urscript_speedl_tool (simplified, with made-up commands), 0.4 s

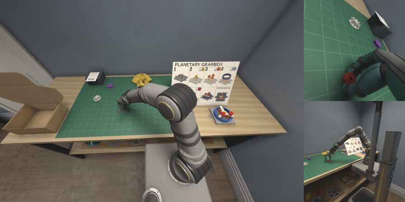R -202 596 407, 0 100 0, -72 0 70, 20, tips 13 21 104, 20 53 106, 5 54 105. Base. Camera 615, 0 79 61, 100 0 0

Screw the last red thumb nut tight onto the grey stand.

speedl(in_tool([-0.025, -0.015, -0.049, 0.02, 0.01, -0.26]), a=5)
rq_move(242)
set_thumb([0.001, 0.005, -0.001])
set_index([-0.001, -0.004, -0.001])
set_middle([0.001, -0.006, -0.001])
set_base([0.000, 0.000, 0.000])
